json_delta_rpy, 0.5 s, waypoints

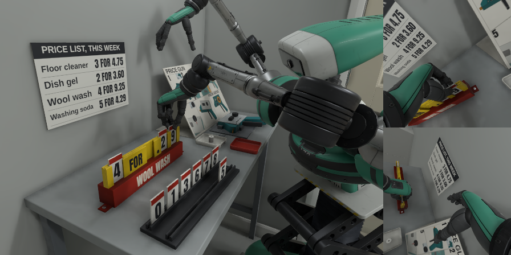R 474 -362 1146, 0 0 -100, 100 0 0, 96, tips 15 -12 123, 21 106 124, 4 106 125, -13 107 122, -28 104 102. L 531 -201 917, 5 -4 -100, -71 70 -6, 1, tips 15 -37 125, 24 -53 126, 6 -54 126, -10 -40 66, -21 -39 59. Base. Camera 695 504 1178, -29 -89 -35, -95 30 2

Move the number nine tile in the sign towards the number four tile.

{"right": {"position": {"x": 0.0, "y": 0.1, "z": 0.2}}, "left": {"position": {"x": -0.1, "y": -1.0, "z": 6.9}, "grip": 0.00, "thumb": {"thumb_x": 1.3, "thumb_y": -14.8, "thumb_z": -6.3}, "index": {"index_x": -1.7, "index_y": 8.2, "index_z": -4.2}, "middle": {"middle_x": 0.0, "middle_y": 5.1, "middle_z": -4.1}, "ring": {"ring_x": 0.0, "ring_y": -0.1, "ring_z": -5.1}, "little": {"little_x": 0.9, "little_y": -1.6, "little_z": -4.7}}, "base": {"forward": 0.1, "left": 0.0, "turn_left": 0.0}}
